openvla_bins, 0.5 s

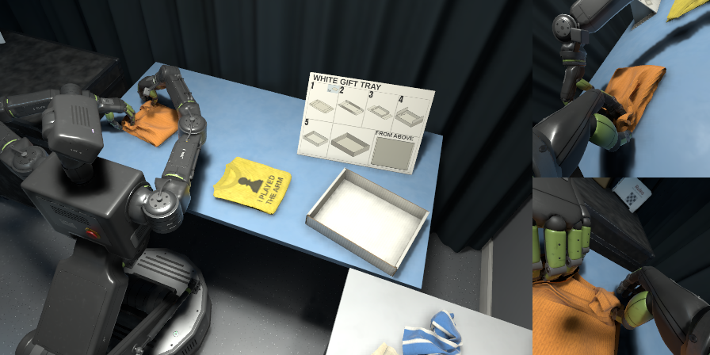R -479 -315 1608, -16 55 82, -82 -54 19, 29, tips 15 25 124, 21 69 126, 4 68 126, -13 69 122, -29 70 110. L -542 -205 1518, 13 56 82, -89 42 -15, 28, tips 15 -25 124, 21 -69 126, 5 -67 125, -14 -72 123, -28 -72 110. Base. Camera 1892, 1 -63 -78

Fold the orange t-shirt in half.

123 126 129 130 129 133 112 127 125 128 128 127 128 128 129 128 128 130 128 129 131 127 123 128 126 128 126 125 99 128 127 128 128 127 128 128 127 128 128 128 128 128 128 128 128 128 128
